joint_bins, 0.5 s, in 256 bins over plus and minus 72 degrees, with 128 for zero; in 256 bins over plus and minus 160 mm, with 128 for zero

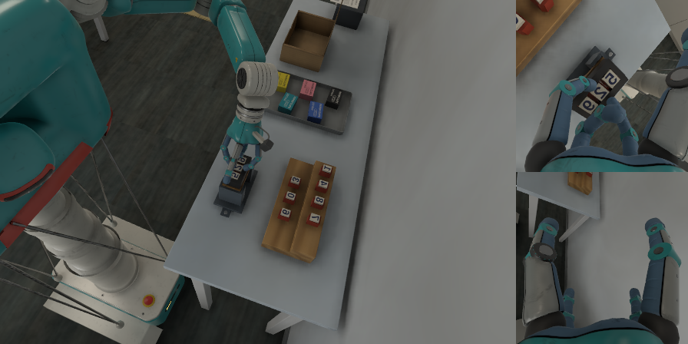R joints 29 63 11 108 -80 85 -117, 462 -346 389, 45 66 -60, 85 -52 7, 126, tips 0 -73 123, 72 0 123, 0 72 123, -72 0 123. L joints 34 69 -45 117 -93 67 -40, 381 262 122, 3 -41 -91, 5 -91 41, 67, tips 0 98 106, 19 0 123, 0 17 79, -18 0 124. Torso joints 506. Base. Camera 514 -129 770, -11 51 -85, 93 36 10

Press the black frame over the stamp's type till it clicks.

128 128 128 128 128 128 128 255 128 128 128 128 128 128 128 128 128 128 128 128 127 126 127 126 126 127 127 135 128 128 128 128 128 128 128 128 128 128 128 128 128 128 128 128
